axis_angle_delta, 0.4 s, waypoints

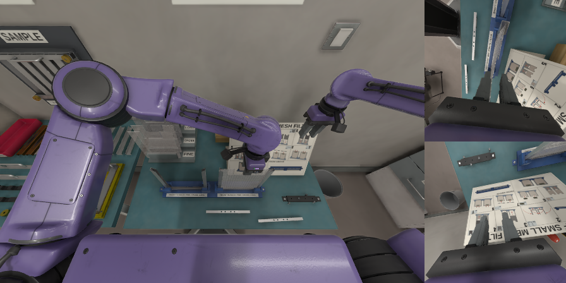R 470 -376 1011, 0 0 -100, 0 100 0, 31. L 340 -127 969, 0 -1 -100, 100 0 0, 22. Base. Head 0 55. Camera 122 -1 1450, 57 0 -82, 0 -100 0

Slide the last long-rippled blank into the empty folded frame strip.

right position: 0.0 0.0 0.0
left position: 4.0 4.4 8.7; rotation: 0.17 -0.98 0.03 1.6
base: 0.0 0.0 0.0
head: -0.1 0.0
